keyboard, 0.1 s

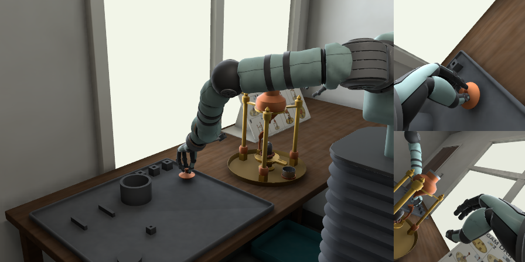R 424 456 1604, -67 71 -20, -72 -69 -7, 33, tips 13 17 104, 20 61 105, 5 62 105. L -31 652 1340, 0 100 0, 71 0 -70, 7, tips 13 -28 104, 21 -47 105, 6 -49 105. Base. Camera 698, 0 36 93, 100 0 0

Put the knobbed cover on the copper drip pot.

L> d1 r17 x7
